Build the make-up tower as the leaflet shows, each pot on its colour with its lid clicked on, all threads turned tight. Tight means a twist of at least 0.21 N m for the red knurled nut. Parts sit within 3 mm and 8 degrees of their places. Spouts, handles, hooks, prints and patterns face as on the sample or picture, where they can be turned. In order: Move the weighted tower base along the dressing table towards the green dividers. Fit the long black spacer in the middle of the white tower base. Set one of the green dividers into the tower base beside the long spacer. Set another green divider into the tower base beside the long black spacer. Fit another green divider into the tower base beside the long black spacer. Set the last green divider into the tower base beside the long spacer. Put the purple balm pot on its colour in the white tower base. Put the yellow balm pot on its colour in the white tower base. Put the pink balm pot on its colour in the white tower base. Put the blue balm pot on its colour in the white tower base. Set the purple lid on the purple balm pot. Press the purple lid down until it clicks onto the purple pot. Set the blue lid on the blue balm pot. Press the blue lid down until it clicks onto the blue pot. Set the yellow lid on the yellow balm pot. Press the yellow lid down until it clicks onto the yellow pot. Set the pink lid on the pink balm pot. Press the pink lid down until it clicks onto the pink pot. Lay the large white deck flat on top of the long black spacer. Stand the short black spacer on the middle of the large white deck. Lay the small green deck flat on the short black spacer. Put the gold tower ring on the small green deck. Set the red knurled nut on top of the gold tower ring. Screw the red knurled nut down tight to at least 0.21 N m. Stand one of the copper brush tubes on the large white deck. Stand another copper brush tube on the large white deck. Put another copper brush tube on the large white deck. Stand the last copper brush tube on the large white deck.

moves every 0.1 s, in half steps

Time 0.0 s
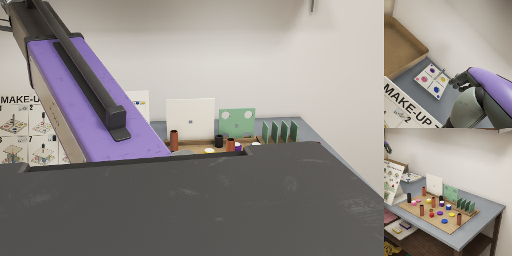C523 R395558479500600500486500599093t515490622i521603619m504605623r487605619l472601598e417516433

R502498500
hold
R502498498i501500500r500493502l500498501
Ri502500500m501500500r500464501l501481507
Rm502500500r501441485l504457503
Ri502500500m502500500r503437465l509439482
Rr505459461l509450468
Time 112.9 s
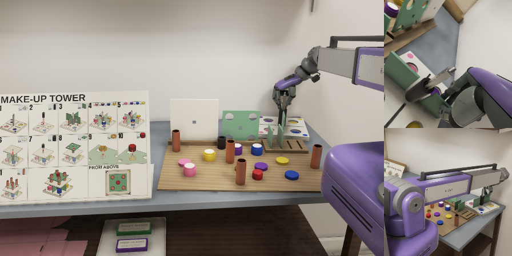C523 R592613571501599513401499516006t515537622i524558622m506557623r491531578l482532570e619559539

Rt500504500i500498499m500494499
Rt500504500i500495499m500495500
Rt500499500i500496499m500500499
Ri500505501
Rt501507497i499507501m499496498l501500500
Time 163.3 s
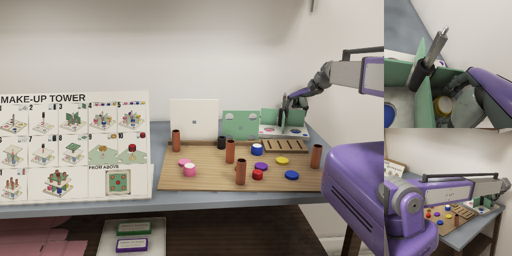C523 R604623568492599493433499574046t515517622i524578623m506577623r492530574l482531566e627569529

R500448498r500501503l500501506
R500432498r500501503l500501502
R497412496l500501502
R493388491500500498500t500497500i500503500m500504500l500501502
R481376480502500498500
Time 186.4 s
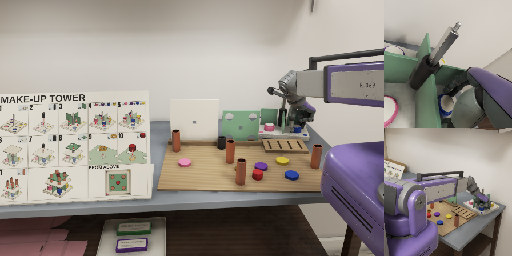C523 R600625544498600503574500568046t514517622i524577623m507578623r492531578l482532570e588569497

R502472498
R502458498
R502444500
R502428500
R502422498
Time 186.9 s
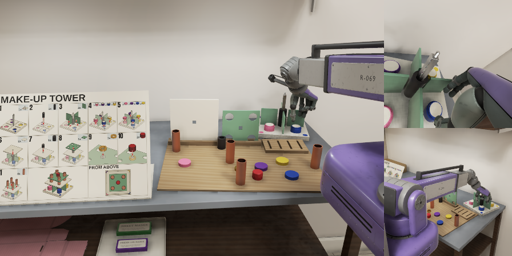C523 R600614544498600503574500568046t514517622i524577623m507578623r492531578l482532570e588559497

R502436498
R502458500
R502480500
hold
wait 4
Rt500497501i499505500m499495498
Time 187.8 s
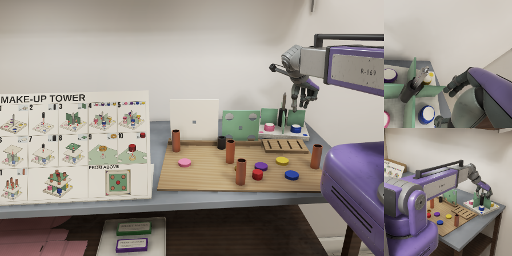C523 R600605544498600502574500568046t515517622i524577623m507578623r492531578l482532570e588551496

Rt500489501i496514499m498481492
Rt500480501i495521497m498467478
Rt501477500i495521496m500467470
Rt501483499i495514496m501476473
Rm501490484
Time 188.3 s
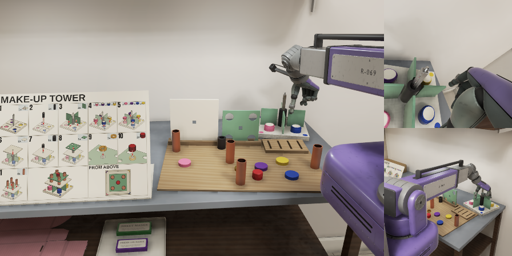C523 R600605544498600502574500568063t515494623i518601619m505541595r492531578l482532570e588551496

Rm501496492
hold
R499498496t500501500i500498501m500499498
R490496485t500505500i500495502
R477494467498500498500t500509500i500492502
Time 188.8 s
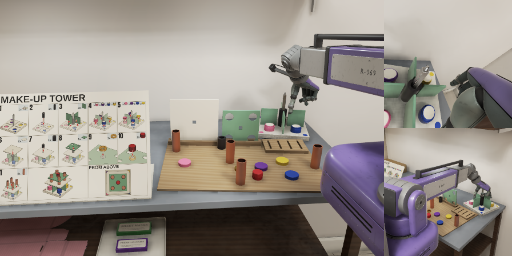C523 R599604543498600502574500568062t515492622i516601619m506537587r492531578l482532570e588551495

R457492437496500497500t500511500i500491503
R438494413493500495500t499511500i499490502
R426496397493500493500t499511500
R421498391491500493500t500511500i500492501
R419498388489500493500t500509500i500492501
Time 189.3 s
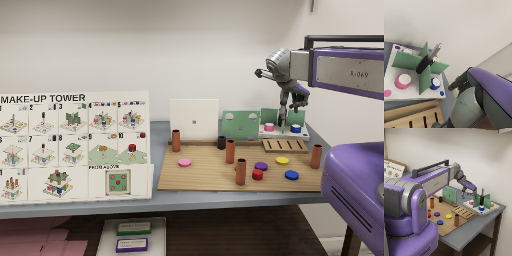C523 R584604521503600498574499568040t515508622i515589622m506536587r492531578l482532570e574550478

R421500389489500493500t500507500i500491501
R421506387489500493500t500501500
R421514389491500493500t500498500i500491500m500499498r500500498l501500499
R423528391491502493500t500494500i500499500m500499500r500500499l500500501
R428542398489502493500t500498500m500500501
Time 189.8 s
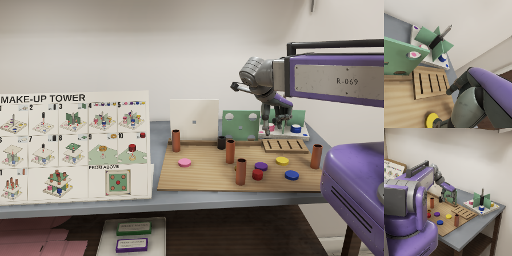C523 R564607493510599491574499567030t515511622i515577623m506536586r492531578l482532570e555552456

R438566415491500495500t500503500i500502500m500501501l500500501
R453578438494500497500t500504499i500497500
R475570465t501509499i501491500m500499497r500499497l501500498
R490548485496500501500t500503500i499501500m500499500r499500500l501500500
R499524496i499503500m500500501
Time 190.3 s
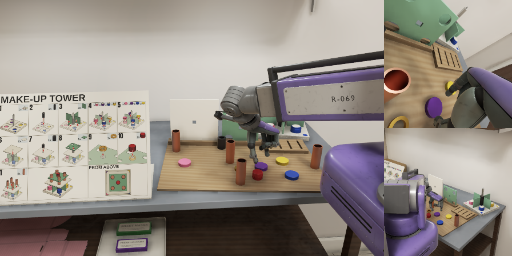C523 R554623479513598487574499567023t515517622i516574623m506536585r492531577l482532569e546566447

Rm500501501r500501501
hold
Ri500501500
hold
R502506500
R502516500
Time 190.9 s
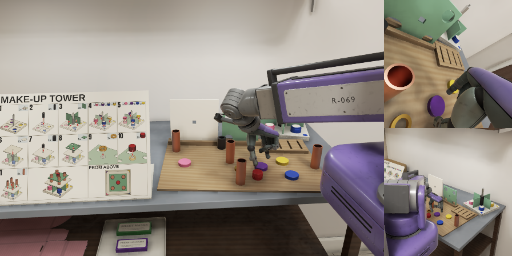C523 R554624479513598486574500567028t515516622i515579623m506537586r492532578l482532570e546567447

R502522500
R500520500i500503500
R502514500t500504500i500499500
R502508500t500507500i500496500
Rt500510500i500491500
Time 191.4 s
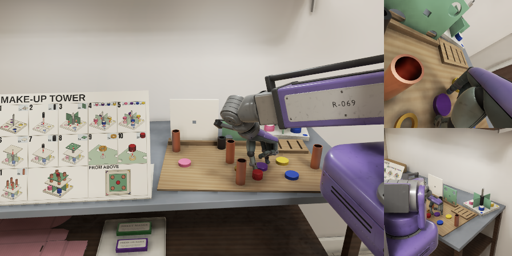C523 R554629479513598486574500567026t515517622i515580623m506537586r492532578l482532570e546570448

Ri500492500
Rt500503500i500493500
Rt501502498i501492499
Rt501508497i501486498m500498497r500499496l501500498
Rt502515495i502482497m500498496l501499496
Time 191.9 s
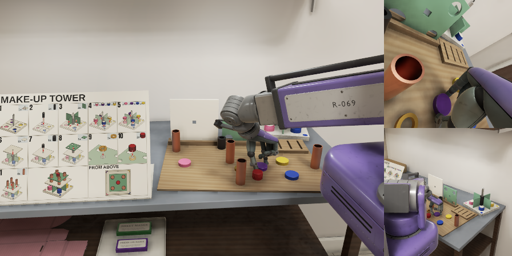C523 R554629479513598486574500567019t515520622i515572623m506536586r492532578l482532570e546571448

Rt501517496i501485498m500498496r500499496l502499496
Ri502486498m500498496r500499496l502499496
Rm500498496r500499496l502500496
Ri502484497m500499496r500499496l501499496
Rt501515496m500499496r500499496l501499496
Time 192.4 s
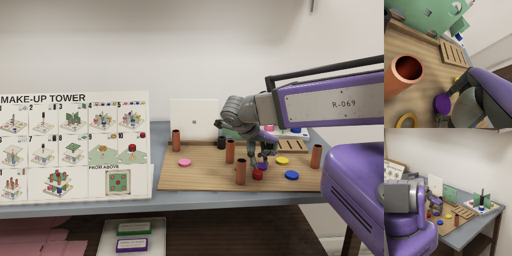C523 R554629479513598486574500567016t515521622i515571623m506533580r492530572l484531563e546571448

R502496500i502485497m500499496r500499496l500499496
R502482500t501515496m500499496r500499496
R502464502m500499496r500499496
R503440504m500499496r500499496l500501499
R505420509m500499496r500500496l501501499
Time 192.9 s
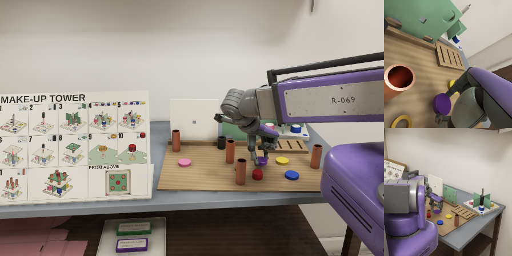C523 R554622480513598486574500567015t515521622i515571623m507532574r492528567l483530558e546565448

R510398527
R517388550m500500497r500500497l500501499
R522396578500498500500
R529414599
R533436615
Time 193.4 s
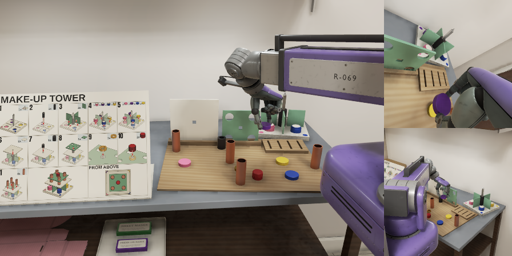C523 R558597494513598486573501568015t515521622i515571623m507532570r492528564l483531556e549545460

R536454622502498500500
R537470628502496500500
R539482630
R539492632
R539496632502498500500
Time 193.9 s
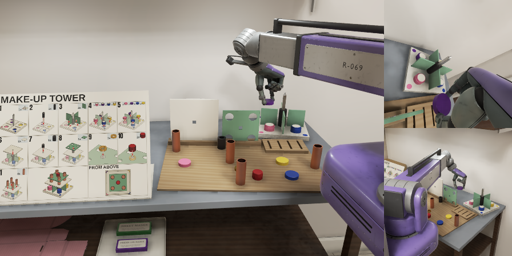C523 R566590526513598486572501569015t515521622i515571623m507532570r492528564l483531556e554539489

R540498634502496500500
R537502632502496500500
R539508632502496500500
R537522626
R532554609
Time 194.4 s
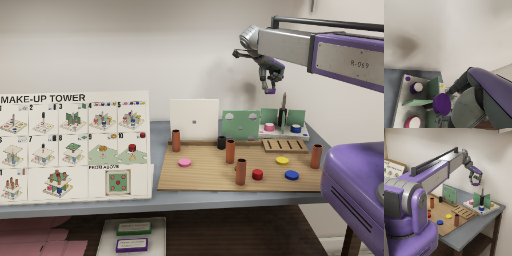C523 R576592559513598486570501571015t515521622i515571623m507532570r492528564l483531556e561541520

R525586585502498500500
R519606556
R510610533
R506586513
R504554503
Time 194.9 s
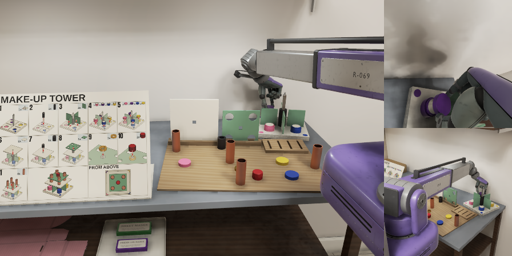C523 R579616573514598486570500572015t515521622i515571623m507532570r492528564l483531556e563561534

R504522497
R502508498
hold
hold
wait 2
R506498497
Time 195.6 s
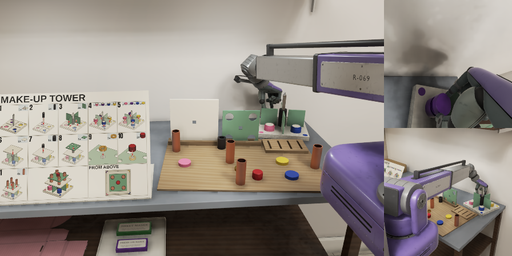C523 R579619573514598487570500572015t515521622i515571623m507532570r492528564l483531556e563564534

R505502495
R504506497
R502510498
R502510498
R502510498
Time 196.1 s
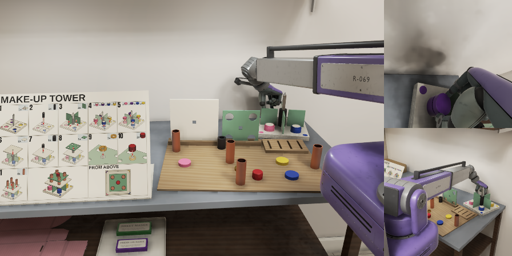C523 R580621573514598487570500572015t515521622i515571623m507532570r492528564l483531556e564566533

R502508498
hold
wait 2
R502504500
R502506500
R502506498
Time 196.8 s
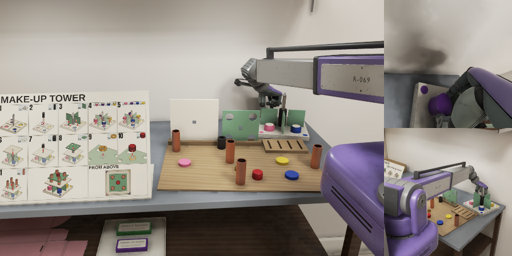C523 R580622573514598487570500572015t514521621i515571623m507532570r492528564l483531556e564567534

R502506498
hold
hold
R502498500
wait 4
R502498498
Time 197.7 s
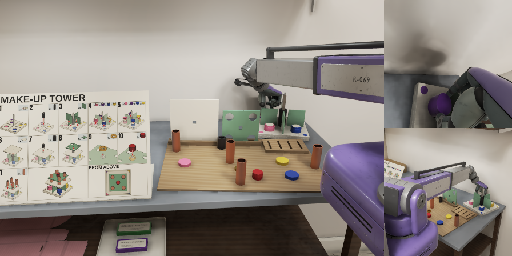C523 R580622573514598487570500572015t514521621i515571623m507532570r492528564l483531556e564567534

Rt503515497m500501500
hold
hold
Rt502510498i501491499
Rt500502500i500498500
Rt499500500i500501500r500499500
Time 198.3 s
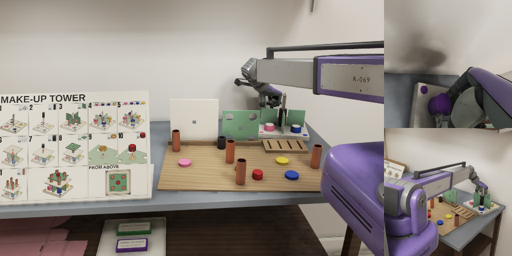C523 R580622573514598487570500572016t515521622i515571623m507533570r492528564l483531556e564567533

Rt499499500r500500501
Rt500499500r500501500
Rt500499500i500501500m500499500r500501500
Rt500496500i500503500r500500499
Ri500504500
Rm500500502r500500501l500500501
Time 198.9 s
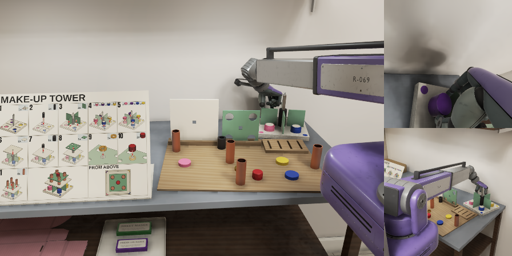C523 R580622573514598487570500572022t514517622i515576623m507532570r493528564l483531557e564567533

Rt501499500i500502500m500502509r499501505l500499505
R502492500t501500500i500502500r499501506l500500509
R502480498m500502509l500500506
R501472496t501503500i500497500m499503510r499502509l500502510
R501476496t500507500i500493500
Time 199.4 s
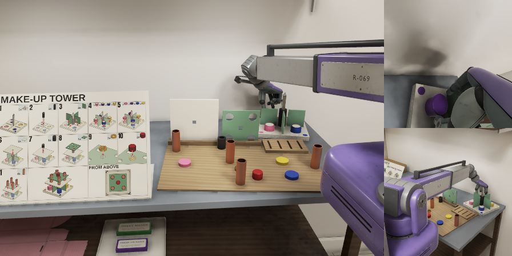C523 R580619573514598487570500572024t515517622i515577623m506535583r491530575l482531566e564565533

R500486498t500510500i500490500
R498494500t500511500i500489500m500501502l500501503
R498498500t500510500i501490499
Rt500508500i500495499
R502500498t500503500i500497500
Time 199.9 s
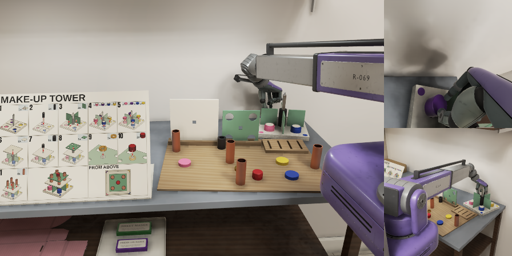C523 R579618573514598487570500572004t515531622i516563622m506536587r491531578l482532570e563564533

Rt500503500i500501500
hold
Ri500499500
Rt500504499i500497500
Rt500501500i500499500
R502500498t500499500i500499500
R502506498t500499500
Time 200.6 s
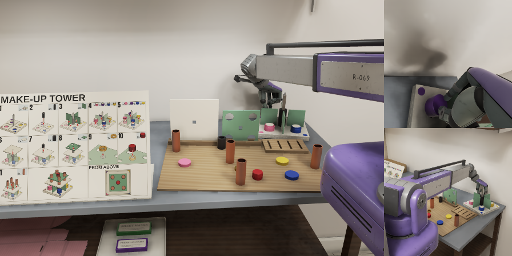C523 R579618573514598487570500572000t515534622i516562622m506536587r491531578l482532570e563564533

R502510498
R502510498
R504514497
R504518499t501500501
R504520499
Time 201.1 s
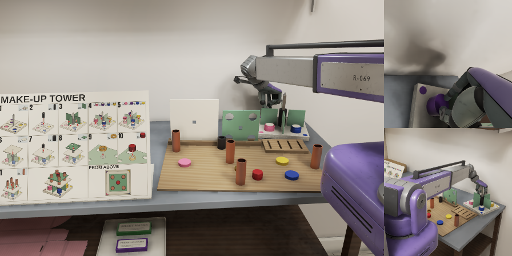C523 R579620573514598487570500572000t514535621i516562622m506536587r491531578l482532570e563565533

R504526499t502499502
R506530499t503498502
R506532499
R504502501t504497503
Rt504496503i500499500
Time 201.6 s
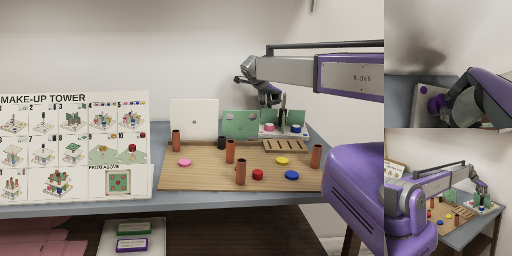C523 R579619573513598486570501572000t514535621i516562622m506536587r491531578l482532570e563565534

Rt504496502
hold
Rt504498501
Rt504498501
R504498497t505495501i500503501
R504484497t505493501
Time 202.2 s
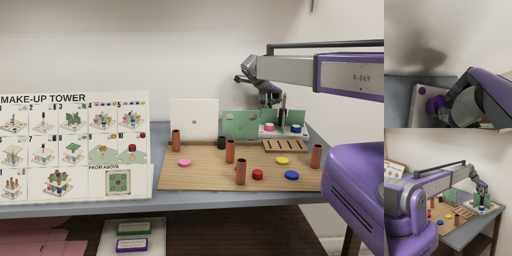C523 R579619573514598486570500572003t516532623i516563622m506536587r491531578l482532570e563565534

R500468498
R496454497t499498499
R486442484502504500500t497501499i499502500
R473430461504514499500t496498499i499505501
R469428429506524499500t498494499i499508500
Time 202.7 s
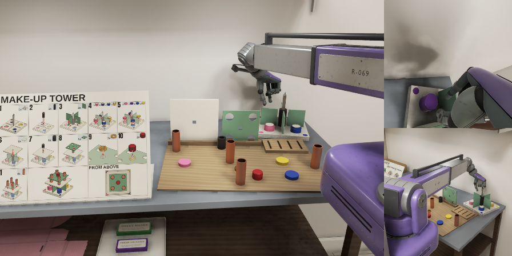C523 R575605568513598488574499567010t516527622i515567623m506536587r491531578l482532570e560554530

R472436397508536499500t499490499i500510500
R483450373508544501500t500489500i500511500
R492466364508548501500
R498478359508548501500
R502488359508550501500
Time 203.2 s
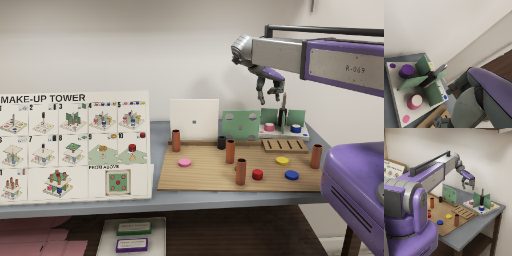C523 R571596536509599492594495534027t515516622i515579623m506536587r491531578l482532570e553545507

R505494356508550501500
R508498358506550501500
R510502358504550501500
R509508356504552503500
R510518358504552503500
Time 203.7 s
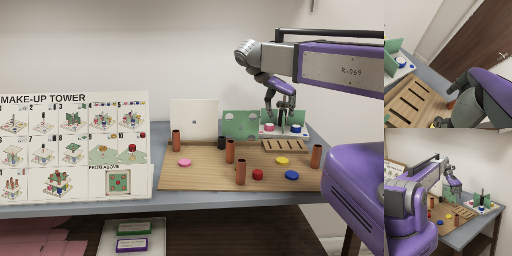C523 R573596501504600497599496491028t515515622i515579623m506536587r491531578l482532570e555545481

R510526360504550503500
R509542368503548504500
R510560374503544504500
R508578392501538504500
R507594416501530504500
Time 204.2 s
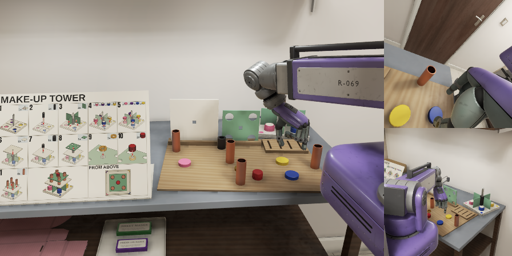C523 R574611470501600500589499455028t515515622i515579623m506536587r491531578l482532570e560554460

R503592449499520504500
R503572475498510502500
R503542492
hold
hold
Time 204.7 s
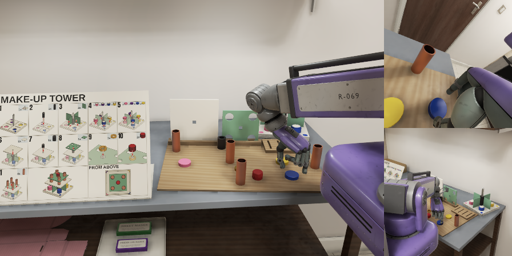C523 R575624465500600500586500450028t515515622i515579623m506536587r491531578l482532570e562566456

hold
R500510500
R500520502
R500524502
R500520500t500504500i500501500
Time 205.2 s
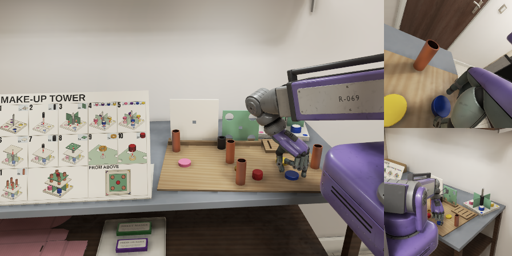C523 R574628466500600500586500450028t515515622i515579623m506536587r491531578l482532570e561569456

R500512500t500507500i500497500
R502504500i500494500
Ri500491500
Rt500503500i500492500
Rt500500499i500495499
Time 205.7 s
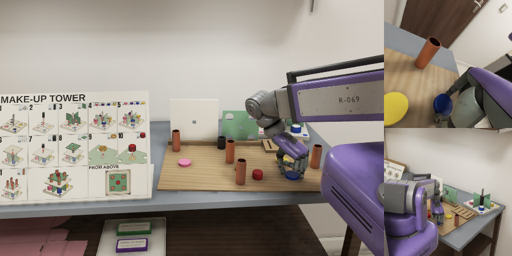C523 R574629466500600500586500450019t515521623i515574623m506536587r491531578l482532570e561570457

Rt500507498i501491499m500499498r500499497l501500499
Rt501514496i502486498m500498496r500499496l501499496
Rt501517496i502485498l502499496
Rt501517496m500498496r500499496l502499496
Ri501485497m500498496r500499496l502500496
